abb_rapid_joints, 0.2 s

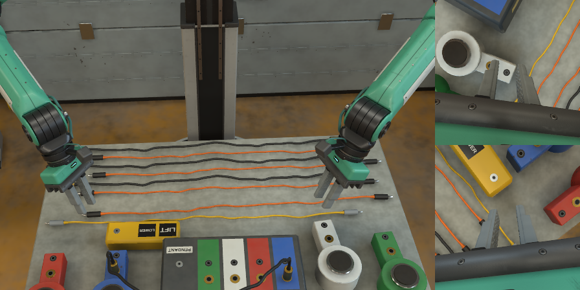R joints 35 52 -58 93 -119 53 -30, 598 -305 115, 32 27 -91, 87 -46 16, 24. L joints 64 47 -92 89 -103 45 -29, 631 225 146, 23 -33 -91, -94 -32 -12, 24. Torso joints 894. Base. Camera 1355 -41 1108, -68 3 -73, 5 100 0
T_ROB_R: MoveAbsJ [34.9,52.2,-58.2,93.3,-119.3,52.6,-29.7], vmax, fine, tool0;
T_ROB_R: g_MoveTo 24.3;
T_ROB_L: MoveAbsJ [64.0,47.0,-92.2,89.4,-103.5,45.4,-29.0], vmax, fine, tool0;
T_ROB_L: g_MoveTo 24.3;
Set_torso [894.0];
Set_base [0.0,0.0,0.0];

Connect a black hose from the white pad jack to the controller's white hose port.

T_ROB_R: MoveAbsJ [36.4,53.3,-61.1,96.6,-123.7,60.1,-28.6], vmax, fine, tool0;
T_ROB_L: MoveAbsJ [65.8,47.8,-95.5,93.8,-109.8,52.7,-24.4], vmax, fine, tool0;
Set_base [-0.1,-0.1,0.0];
